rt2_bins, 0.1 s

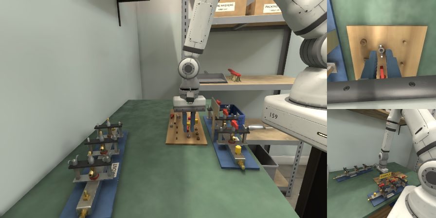R 410 -177 47, 0 0 -100, 97 -25 0, 15. Base. Camera 643 373 320, -23 -92 -31, -97 25 -3

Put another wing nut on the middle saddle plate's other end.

0 128 128 125 127 128 129 220 128 128 128
